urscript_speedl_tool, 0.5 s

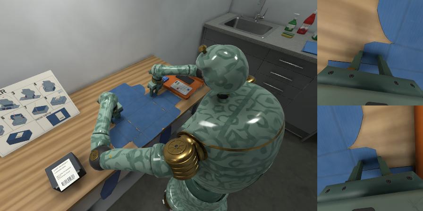R -29 735 782, -17 99 4, 70 9 71, 44. L -261 735 545, -6 99 15, 70 -6 71, 43. Base. Camera 1551, 1 74 67, 100 -1 0

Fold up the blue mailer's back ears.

speedl(in_tool([0.070, -0.060, -0.031, 0.22, -0.01, 0.03]), a=5) # right
rq_move(163) # right
speedl(in_tool([0.069, -0.037, -0.040, -0.22, -0.01, -0.03]), a=5) # left
rq_move(163) # left
set_base([0.000, 0.000, 0.000])
